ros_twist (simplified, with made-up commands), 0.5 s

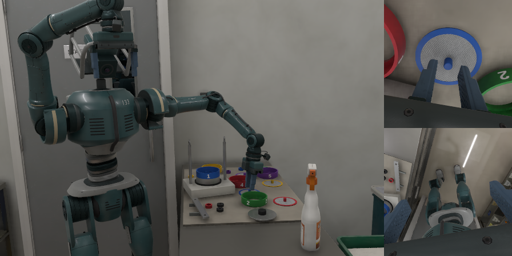R 408 -84 572, 0 0 -100, 0 -100 0, 110. L 297 551 42, -4 -14 -99, 97 -22 0, 30. Base. Camera 1465 -500 601, -83 53 -18, 55 84 -3

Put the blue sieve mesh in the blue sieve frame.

right_twist: {linear: {x: 0.000, y: 0.000, z: 0.000}, angular: {x: 0.00, y: 0.00, z: 0.00}}
right_gripper: {position: 0.110}
left_twist: {linear: {x: 0.000, y: 0.000, z: -0.022}, angular: {x: 0.00, y: -0.01, z: 0.00}}
left_gripper: {position: 0.030}
cmd_vel: {linear: {x: 0.000, y: 0.000}, angular: {z: 0.000}}
